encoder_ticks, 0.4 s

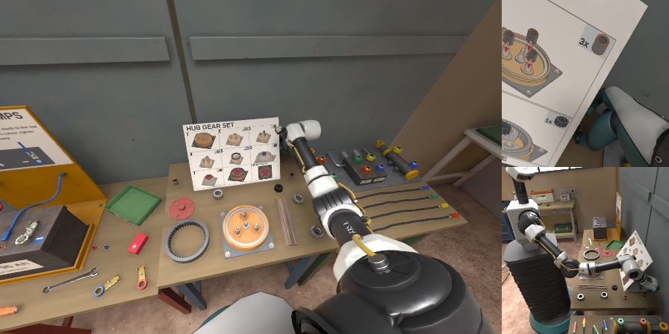R joints 36 37 64 34 -62 14, 582 -542 59, 8 17 -98, 90 -44 -1, 41, tips 15 19 124, 24 75 125, 6 75 125, -9 40 66, -22 39 59. Torso joints 292. Base. Camera 100 -50 648, 57 -39 -72, -53 -85 4
2457,2472,2773,2436,1346,2203,41,15,19,124,24,75,125,6,75,125,-9,40,66,-22,39,59,292,0,0,2048

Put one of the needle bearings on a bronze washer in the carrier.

2445,2488,2771,2496,1364,2187,41,15,19,124,24,74,125,6,75,125,-9,40,66,-21,39,59,292,0,0,2048
